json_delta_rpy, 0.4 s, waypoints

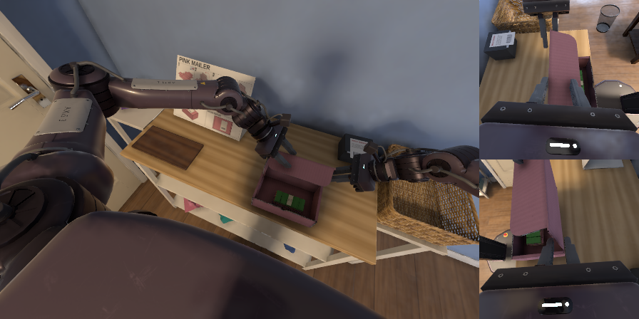R 524 -123 164, 0 68 -73, 100 1 1, 19. L 489 25 223, 8 -71 -69, -99 3 -15, 41. Base. Camera 120 30 699, 51 24 -82, 42 -91 0

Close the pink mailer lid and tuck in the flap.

{"right": {"position": {"x": 77.6, "y": 15.1, "z": -30.8}, "rotation": {"roll": -17.2, "pitch": 0.3, "yaw": -2.3}, "grip": 0.80}, "left": {"position": {"x": -8.3, "y": -0.6, "z": -4.5}, "rotation": {"roll": 0.1, "pitch": -4.2, "yaw": 0.1}}, "base": {"forward": -0.2, "left": -0.2, "turn_left": 0.0}}
